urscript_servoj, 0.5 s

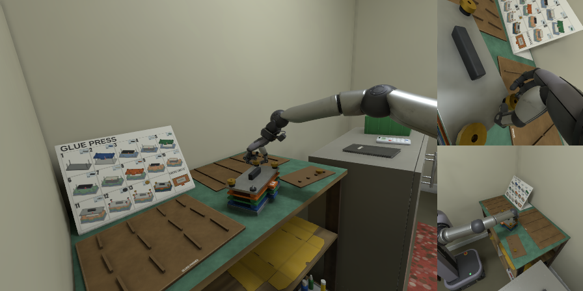R joints 115 27 45 57 -32 -45 -34, 662 -138 90, 0 0 -100, 76 65 0, 19, tips 13 17 90, 14 61 91, 5 37 62, -8 34 56. Torso joints 629. Base. Camera 155 427 366, 77 -59 -24, -62 -78 -10
servoj([2.0102, 0.4725, 0.7794, 0.9891, -0.5637, -0.7835, -0.5981])
rq_move(196)
set_thumb([0.013, 0.017, 0.090])
set_index([0.014, 0.061, 0.091])
set_middle([0.005, 0.037, 0.062])
set_ring([-0.008, 0.034, 0.056])
set_torso([0.629])
set_base([0.000, 0.000, 0.0000])

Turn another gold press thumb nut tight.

servoj([1.9340, 0.4099, 0.8137, 0.8026, -0.5220, -0.8622, -0.6647])
rq_move(199)
set_thumb([0.014, 0.018, 0.090])
set_base([0.000, 0.000, 0.0002])
